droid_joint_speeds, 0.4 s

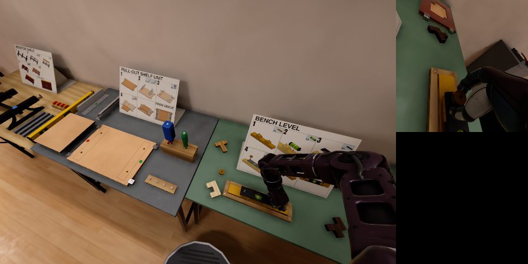R joints 70 34 -129 73 -89 75 7, 377 -284 884, 0 0 -100, -79 -61 0, 33, tips 12 16 104, 20 62 105, 6 62 105, -9 34 55, -18 34 49. Torso joints 869. Base. Camera 128 8 1586, 64 8 -77, 13 -99 0

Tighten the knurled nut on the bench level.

[0.17, -0.04, -0.46, 0.68, -1.11, -0.15, -0.34, 0.72, 0.000, 0.015, 0.000, 0.000, -0.014, 0.000, 0.000, -0.018, 0.000, 0.000, 0.000, 0.000, 0.003, -0.003, 0.003, 0.000, 0.000, 0.000, 0.000]
